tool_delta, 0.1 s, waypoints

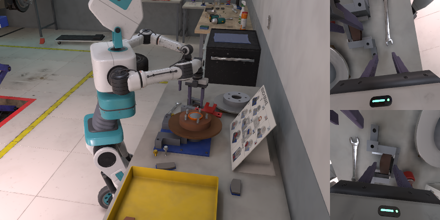R 190 847 1692, 0 100 1, 93 0 -36, 63. L 131 823 1842, -4 99 -10, -94 0 35, 52. Base. Camera 909, 0 47 88, 100 0 0

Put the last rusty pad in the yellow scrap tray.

R500499528499500499500 L500500500500500500500 B500500500
